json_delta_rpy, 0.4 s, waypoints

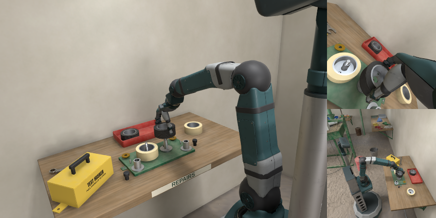R 531 -195 978, -1 0 -100, 91 -41 0, 96, tips 15 -7 124, 22 105 124, 4 102 126. Base. Camera -68 630 1434, 55 -76 -34, -82 -56 -7

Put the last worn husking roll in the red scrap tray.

{"arm": {"position": {"x": 32.1, "y": -23.5, "z": 6.9}, "rotation": {"roll": 0.1, "pitch": 0.0, "yaw": -0.7}, "grip": 0.84, "thumb": {"thumb_x": 1.0, "thumb_y": 23.0, "thumb_z": 3.0}, "index": {"index_x": -2.0, "index_y": -15.0, "index_z": 3.0}, "middle": {"middle_x": 0.0, "middle_y": -11.0, "middle_z": 1.0}}}
